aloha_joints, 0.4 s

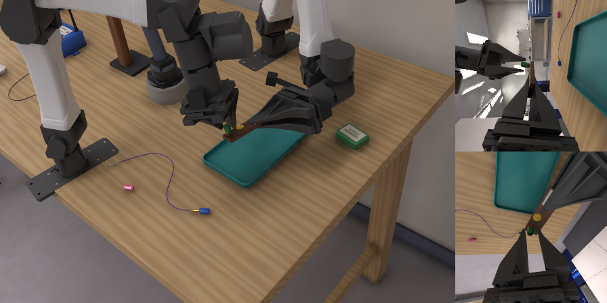R joints 38 7 94 68 98 91, 326 -68 937, 24 0 -97, 78 59 19, 23. L joints 24 29 130 -66 20 74, 340 -14 913, -7 -100 -1, 24 0 -97, 7. Camera 902 -471 1533, -60 41 -69, 64 76 -10
[0.414, 0.506, 2.269, -1.161, 0.344, 1.290, 0.09, 0.665, 0.121, 1.634, 1.193, 1.718, 1.587, 0.31]

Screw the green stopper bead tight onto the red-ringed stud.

[0.414, 0.506, 2.269, -1.161, 0.346, 1.290, 0.00, 0.696, 0.251, 1.457, 1.246, 1.723, 0.832, 0.31]
